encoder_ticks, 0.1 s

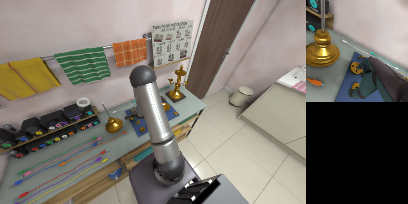R joints 6 46 -1 119 -22 -25 26, 521 2 888, 2 18 -98, 100 -10 1, 44, tips 15 6 124, 15 88 126, 6 44 74, -10 41 66, -22 40 59. Torso joints 770. Base. Camera 10 113 1655, 58 -35 -74, -52 -86 0
2116,2576,2042,3401,1802,1768,2342,44,15,6,124,15,88,126,6,44,74,-10,41,66,-22,40,59,770,0,0,2048

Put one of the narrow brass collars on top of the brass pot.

2111,2612,2000,3419,1827,1715,2314,44,15,7,124,15,87,126,6,44,74,-10,41,66,-22,40,59,770,0,0,2048
